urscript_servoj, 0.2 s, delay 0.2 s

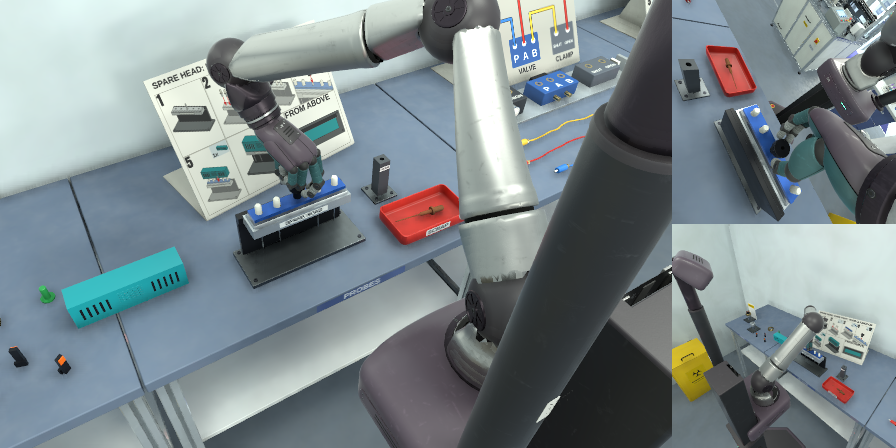R joints 16 50 54 79 -37 102 -172, 500 81 1032, 8 5 -100, -83 -55 -9, 32, tips 15 23 124, 24 70 126, 6 70 126, -10 40 66, -22 39 59. Torso joints 728. Base. Camera -160 380 1657, 61 -35 -71, -49 -87 1
servoj([0.2731, 0.8810, 0.9347, 1.3854, -0.6462, 1.7807, -3.0075])
rq_move(170)
set_thumb([0.015, 0.023, 0.124])
set_index([0.024, 0.070, 0.126])
set_middle([0.006, 0.070, 0.126])
set_ring([-0.010, 0.040, 0.066])
set_little([-0.022, 0.039, 0.059])
set_torso([0.728])
set_base([0.000, 0.000, 0.0000])

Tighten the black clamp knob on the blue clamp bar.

servoj([0.2725, 0.8812, 0.9337, 1.3845, -0.6457, 1.7809, -3.0073])
rq_move(230)
set_thumb([0.015, 0.034, 0.123])
set_index([0.023, 0.060, 0.125])
set_middle([0.006, 0.061, 0.124])
set_ring([-0.010, 0.040, 0.065])
set_little([-0.021, 0.039, 0.059])
